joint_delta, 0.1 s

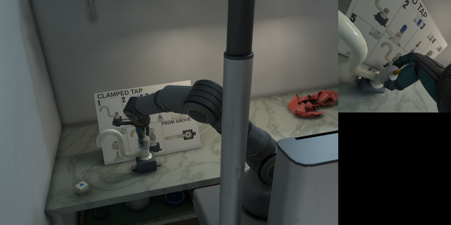R joints -92 37 -53 96 -6 45 73, 428 311 129, -1 1 -100, 94 -35 -2, 39, tips 12 11 104, 20 63 105, 5 63 105. Torso joints 514. Base. Camera -541 378 742, 87 -16 -46, -20 -98 -6

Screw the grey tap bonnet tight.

R569659485271603815750485t502512498i499494499m500494498 B500500500
